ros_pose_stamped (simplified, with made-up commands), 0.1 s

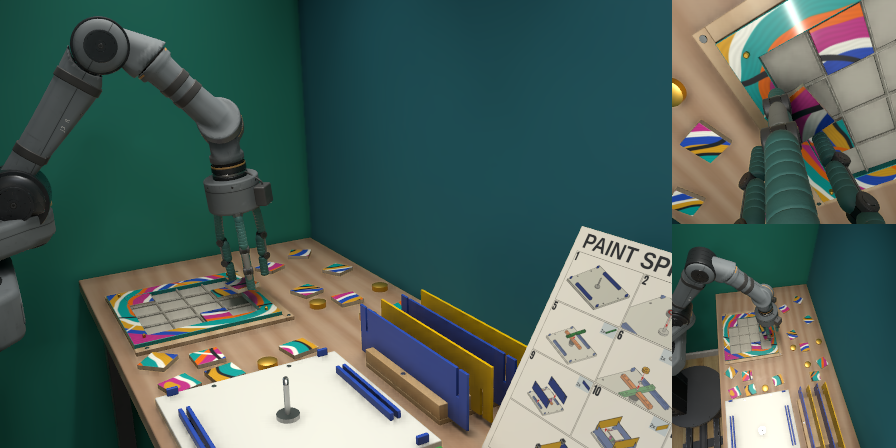R 559 60 61, 11 3 -99, -96 -24 -11, 57. Base. Camera 138 -1195 522, 42 87 -27, 89 -45 -5
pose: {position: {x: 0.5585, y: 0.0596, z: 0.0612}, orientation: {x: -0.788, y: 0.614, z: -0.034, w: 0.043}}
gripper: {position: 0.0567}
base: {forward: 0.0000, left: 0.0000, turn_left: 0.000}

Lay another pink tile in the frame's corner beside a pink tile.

pose: {position: {x: 0.5483, y: 0.0261, z: 0.0517}, orientation: {x: -0.722, y: 0.690, z: -0.036, w: 0.034}}
gripper: {position: 0.0551}
base: {forward: 0.0000, left: -0.0001, turn_left: 0.000}
